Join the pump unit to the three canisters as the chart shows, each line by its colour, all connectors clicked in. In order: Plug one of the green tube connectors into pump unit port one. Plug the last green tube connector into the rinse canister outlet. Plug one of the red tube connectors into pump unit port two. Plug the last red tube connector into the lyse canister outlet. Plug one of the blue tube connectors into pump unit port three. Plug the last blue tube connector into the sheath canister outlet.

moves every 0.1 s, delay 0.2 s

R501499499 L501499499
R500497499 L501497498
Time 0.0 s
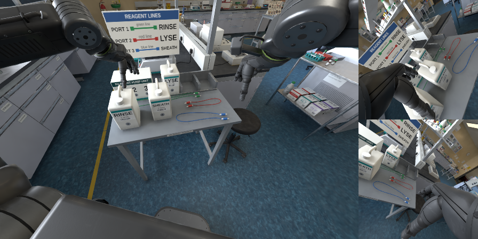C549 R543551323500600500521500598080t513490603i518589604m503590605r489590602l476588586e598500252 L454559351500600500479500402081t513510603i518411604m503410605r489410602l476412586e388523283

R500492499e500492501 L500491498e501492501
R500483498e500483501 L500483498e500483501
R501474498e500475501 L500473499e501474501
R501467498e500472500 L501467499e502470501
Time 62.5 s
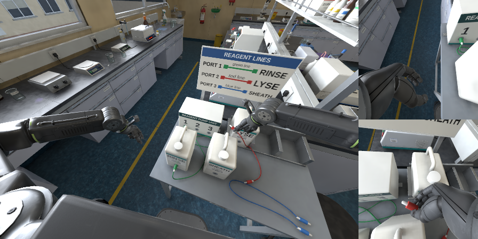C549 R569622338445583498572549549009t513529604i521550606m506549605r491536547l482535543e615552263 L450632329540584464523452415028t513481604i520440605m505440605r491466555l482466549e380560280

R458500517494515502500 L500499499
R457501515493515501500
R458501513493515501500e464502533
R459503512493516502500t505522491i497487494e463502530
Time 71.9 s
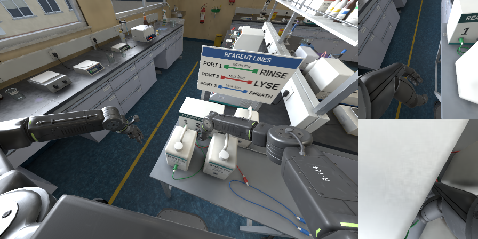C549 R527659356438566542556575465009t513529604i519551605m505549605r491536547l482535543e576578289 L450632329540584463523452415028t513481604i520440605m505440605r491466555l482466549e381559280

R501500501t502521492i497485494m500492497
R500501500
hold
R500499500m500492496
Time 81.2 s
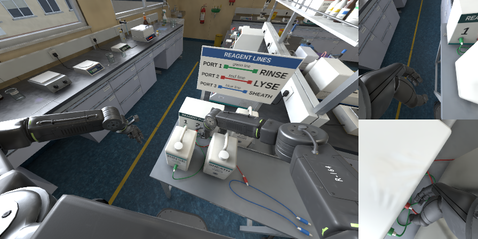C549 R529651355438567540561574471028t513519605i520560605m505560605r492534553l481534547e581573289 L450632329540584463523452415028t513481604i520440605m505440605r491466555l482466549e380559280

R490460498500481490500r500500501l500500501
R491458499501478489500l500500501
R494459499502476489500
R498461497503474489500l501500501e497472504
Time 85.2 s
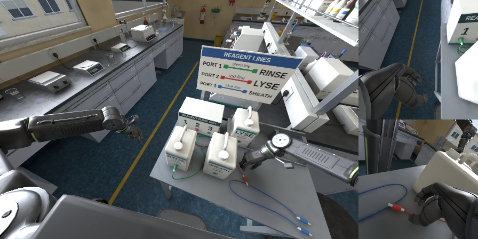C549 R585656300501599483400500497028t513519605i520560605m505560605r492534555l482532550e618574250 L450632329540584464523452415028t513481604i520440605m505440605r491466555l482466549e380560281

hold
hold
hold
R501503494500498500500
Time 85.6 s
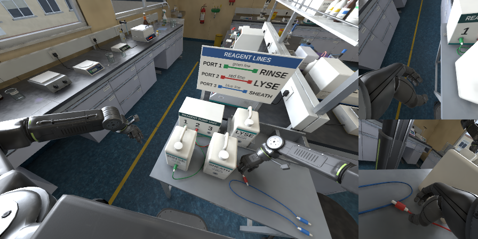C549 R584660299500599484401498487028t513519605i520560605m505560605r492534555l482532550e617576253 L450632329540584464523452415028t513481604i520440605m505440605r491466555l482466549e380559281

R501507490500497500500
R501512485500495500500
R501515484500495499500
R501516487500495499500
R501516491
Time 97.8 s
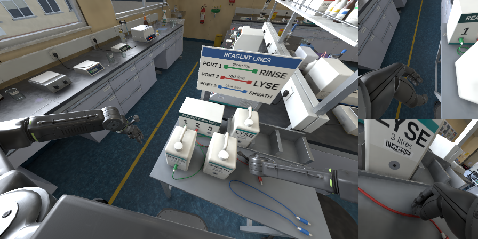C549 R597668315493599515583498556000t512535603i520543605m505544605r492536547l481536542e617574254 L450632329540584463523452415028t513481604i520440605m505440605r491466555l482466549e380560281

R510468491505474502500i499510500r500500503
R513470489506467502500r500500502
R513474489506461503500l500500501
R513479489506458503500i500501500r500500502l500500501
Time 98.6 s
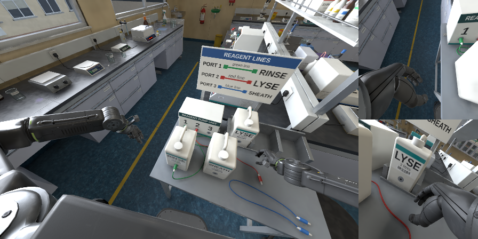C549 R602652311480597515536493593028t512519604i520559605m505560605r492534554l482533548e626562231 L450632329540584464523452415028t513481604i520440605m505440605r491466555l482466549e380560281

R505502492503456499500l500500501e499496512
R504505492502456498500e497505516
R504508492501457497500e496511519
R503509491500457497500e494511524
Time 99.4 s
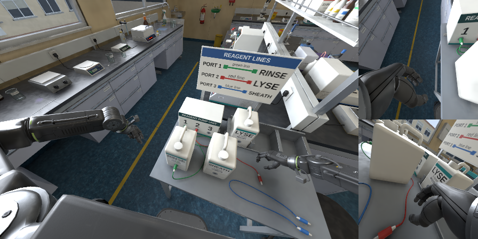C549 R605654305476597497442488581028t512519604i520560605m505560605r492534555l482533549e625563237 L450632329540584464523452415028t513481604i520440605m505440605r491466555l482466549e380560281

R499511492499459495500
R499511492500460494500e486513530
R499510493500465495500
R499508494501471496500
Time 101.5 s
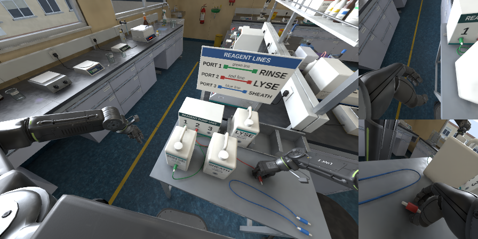C549 R605669294496599485401498513028t512519604i520560605m505560605r492534555l482533549e618573252 L450632329540584464523452415028t513481604i520440605m505440605r491466555l482466549e380560281

hold
hold
Rt500505500i500495500m500496501l501500501
hold
Ri500495500m500496500
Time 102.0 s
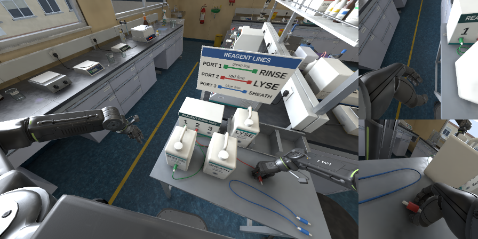C549 R605669294496599485401498513028t512519604i520560605m505559605r492534555l482533549e618573252 L450632329540584464523452415028t513481604i520440605m505440605r491466555l482466549e380560281

Rt500504500i500494500m500495500
Rt500504500i500495500m500495500
Ri500494500m500495500
Rt500504500i500494500m500495500
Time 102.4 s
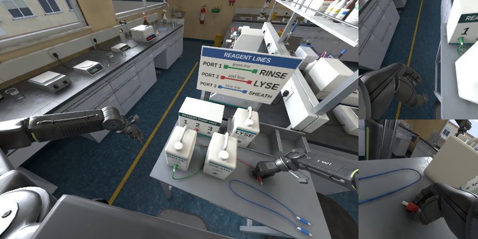C549 R605669294496599485401498513016t512524604i520553606m505554605r492534555l483533550e618573252 L450632329540584464523452415028t513481604i520440605m505440605r491466555l482466549e380560281

Rt500499500i500499500m500495500
Rm500495500
Rt501503499i499496499m501500500
Rt501514497i499492498m500498499r500500499l500500499
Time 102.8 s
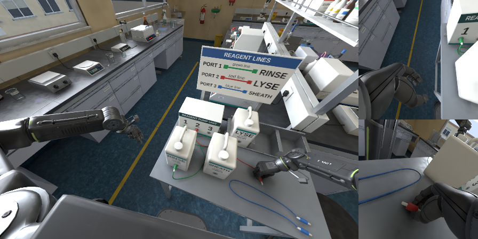C549 R605669294496599485401498513012t512524605i520550606m505549605r492534555l483533550e618573252 L450632329540584464523452415028t513481604i520440605m505440605r491466555l482466549e380560281

Rt502521493i498488496m500495497r500500497l500500498
Rt503525491i497486495m499492496
Rm499491496l500500498
Ri497485494m499491495r500500498l500500498
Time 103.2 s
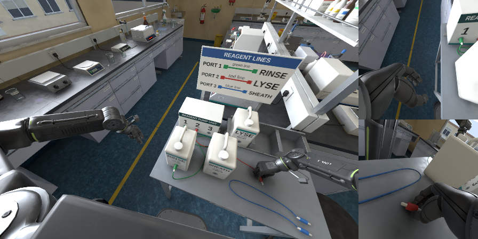C549 R605669294496599485401498513009t512527604i521549606m505549605r492534554l482533549e618573252 L450632329540584464523452415028t513481604i520440605m505440605r491466555l482466549e380560281

Rr500500498
Rm500490495r500500498l501500498
hold
Rt504524491r500500498l500500498
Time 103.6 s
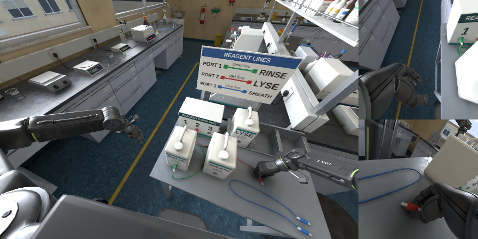C549 R605669294496599485401498513008t511527605i521548606m505548604r492534551l482533547e618573252 L450632329540584464523452415028t513481604i520440605m505440605r491466555l482466549e380560281

hold
R500498500
R498491501500501500500r500501498l500501498
R494483504499503501500
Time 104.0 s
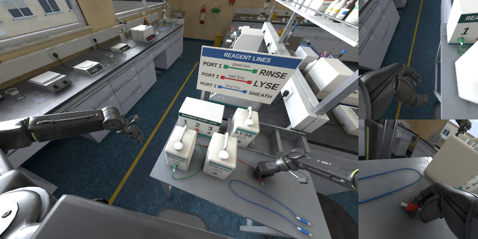C549 R605669294496599485401498513008t512527605i521548606m506548604r492534549l482533545e618573252 L450632329540584464523452415028t513481604i520440605m505440605r491466555l482466549e380560281

R486473511497508502500
R478467518494514504500
R469466527491522505500t504524490r499501499l500501500
R463467532488528507500
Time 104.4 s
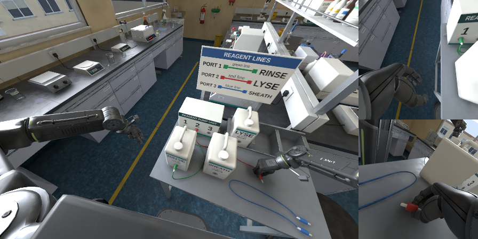C549 R602664296494598483402497518008t511527605i521548606m506548604r492535548l482534543e619570251 L450632329540584464523452415028t513481604i520440605m505440605r491466555l482466549e380560281

R463472534488532509500
R467476531488534510500
R475482526489534510500
R482486520491533510500
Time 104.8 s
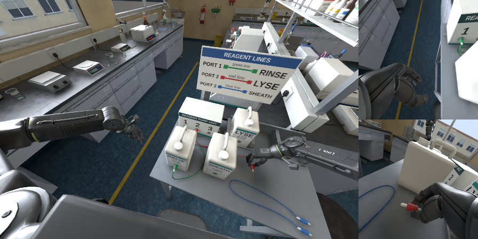C549 R591654306480595475412494547008t511527605i521548606m506548604r491535547l482535543e619566253 L450632329540584463523452415028t513481604i520440605m505440605r491466555l482466549e380560281

R488490515492531509500
R492492511493529508500
R494494508494527508500
R497495506495527507500
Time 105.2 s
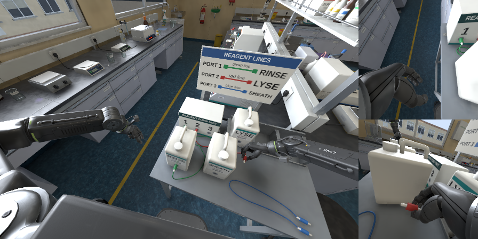C549 R584649314461589475436493576008t511527605i521548606m506548604r491535547l482535543e620565252 L450632329540584464523452415028t513481604i520440605m505440605r491466555l482466549e380560281

R498496505495526507500
R499497504495526506500
R500497503495526506500
R501498502495527505500
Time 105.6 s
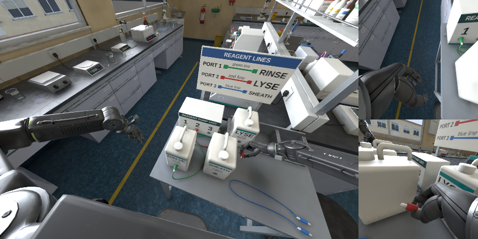C549 R582647316448584484462495592008t511527605i521548606m506548604r491535547l482535543e622565248 L450632329540584463523452415028t513481604i520440605m505440605r491466555l482466549e380560281

R501498502495527505500
R501499501495526504500
R501499501495526504500
R502499500494525504500
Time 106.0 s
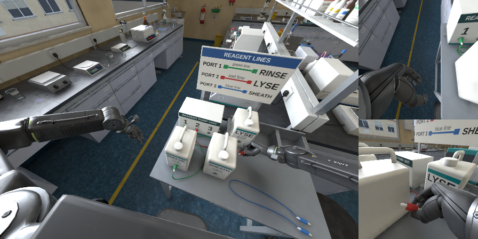C549 R582647318440580496492499600008t511527605i521548606m506548604r491535547l482535543e623564243 L450632329540584463523452415028t513481604i520440605m505440605r491466555l482466549e380560281

R501499500494525504500
R501499500493525504500
R501500500493525503500
R501500501492524503500
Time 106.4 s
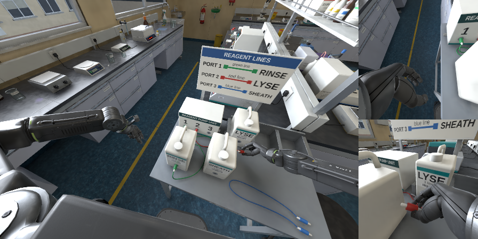C549 R583646319437577508520506598008t511527605i521548606m506548605r491535547l482535543e624563240 L450632329540584463523452415028t513481604i520440605m505440605r491466555l482466549e380560281

R500501501491524503500
R500501501490524504500e499498505
R500501501490524504500
R500501500489524504500
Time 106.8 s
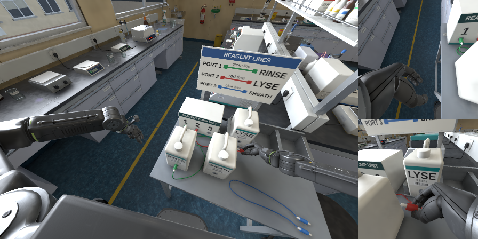C549 R583647320438576519546516587008t511527605i521548606m506548605r491535547l482535543e624562239 L450632329540584464523452415028t513481604i520440605m505440605r491466555l482466549e380560281

R499501501489523505500e498505505
R499501501488523506500
R498502501487523507500
R498501501487523507500
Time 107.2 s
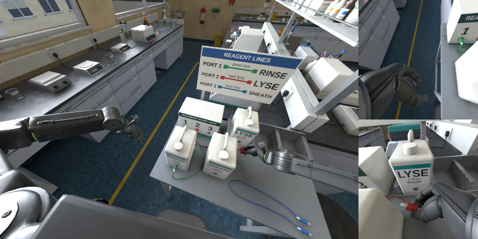C549 R583647321440575526566529569008t511527605i521548606m506548605r491535547l482535543e624562241 L450632329540584463523452415028t513481604i520440605m505440605r491466555l482466549e380560281

R498502502487523508500
R499502502487523509500
R499502502487522511500
R499502502487521511500
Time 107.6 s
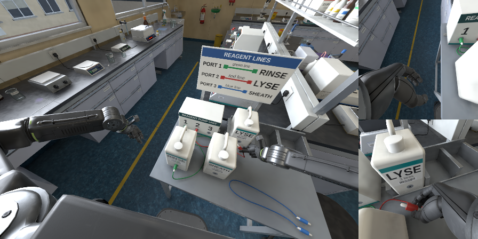C549 R583648322441574531578544544008t511527605i521548606m506548605r491535547l482535543e623563244 L450632329540584464523452415028t513481604i520440605m505440605r491466555l482466549e380560281

R499502502488520512500
R499502502488519512500
R499502501489519513500e496497511
R500503501490519514500
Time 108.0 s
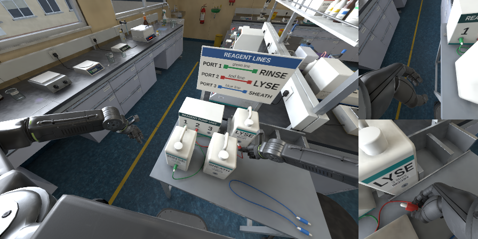C549 R583649323439571535579559518008t511527605i521548606m506548605r491535547l482535543e622563248 L450632329540584464523452415028t513481604i520440605m505440605r491466555l482466549e380560281

R500503501491518514500
R501504501492518515500
R501504501492517516500
R502504501493517517500
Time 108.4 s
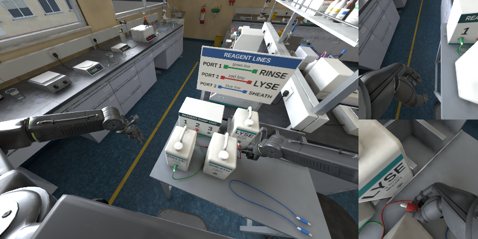C549 R583650324436565541570571494008t511527605i521548606m506548605r491535547l482535543e621563250 L450632329540584464523452415028t513481604i520440605m505440605r491466555l482466549e380560281

R503504501494518517500
R504505500495518518500
R505505500497517517500
R506505499498515515500
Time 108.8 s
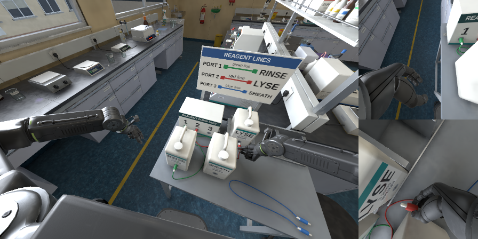C549 R583651325434556549552582476008t511527605i521548606m506548605r491535547l482535543e621564250 L450632329540584464523452415028t513481604i520440605m505440605r491466555l482466549e380560281

R505503500499510510500
hold
hold
hold
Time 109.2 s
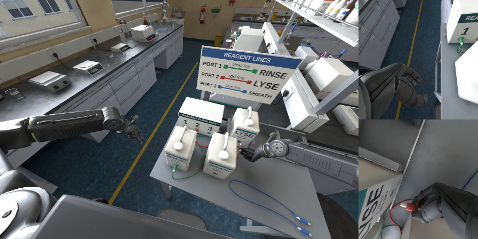C549 R585652325434547558534588467008t511527605i521548606m506548605r491535547l482535543e621567248 L450632329540584464523452415028t513481604i520440605m505440605r491466555l482466549e380560281

hold
hold
hold
R499499498
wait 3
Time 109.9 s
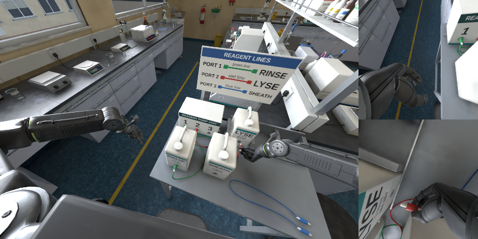C549 R585652325434547558533588467008t511527605i521548606m506548605r491535547l482535543e621568248 L450632329540584464523452415028t513481604i520440605m505440605r491466555l482466549e380560281

R501503505498500501500
R503506511496500501500
R505511515494500502500
R506514515494500502500
R505515512495500502500
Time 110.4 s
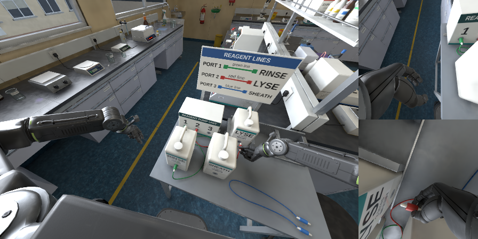C549 R585653327433547558532588465008t511527605i521548606m506548605r491535547l482535543e620568250 L450632329540584464523452415028t513481604i520440605m505440605r491466555l482466549e380560281

R504514509496500501500
R502510506
R502506503
R502503503
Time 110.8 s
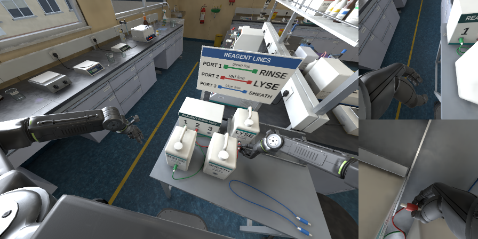C549 R587658331432549554530586460008t511527605i521548606m506548605r491535547l482535543e617573255 L450632329540584463523452415028t513481604i520440605m505440605r491466555l482466549e380560281

R501501503
R501500504
R501499504
R502499504
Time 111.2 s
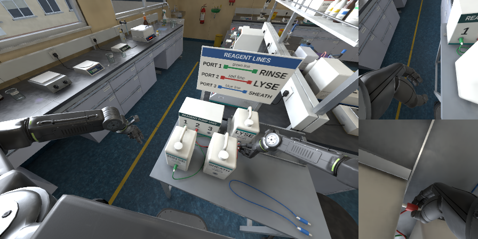C549 R587660333432550554531586459008t511527605i521548606m506548605r491535547l482535543e615574257 L450632329540584464523452415028t513481604i520440605m505440605r491466555l482466549e380560281

R502499503
hold
hold
hold
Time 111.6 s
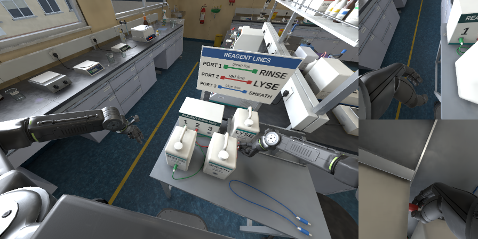C549 R588660334432550554531586459008t511527605i521548606m506548605r491535547l482535543e614575258 L450632329540584464523452415028t513481604i520440605m505440605r491466555l482466549e380560281

R501500503t505528488i496484493m499488494r500501500
R501499505t506534483i495480491m499485492
R502498507t507535482m499484492
R502497509i494480491
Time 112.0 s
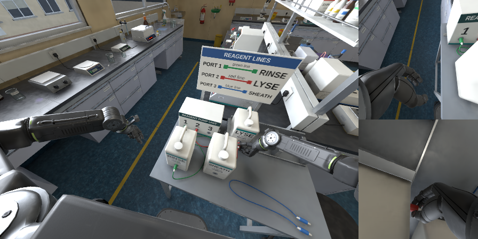C549 R588660334432550554531586459008t510528604i522548606m506548605r491536547l482535543e614575258 L450632329540584464523452415028t513481604i520440605m505440605r491466555l482466549e380560281

R502497510
R502497510i496479490
R502496510t509535482m503484491
R502496510
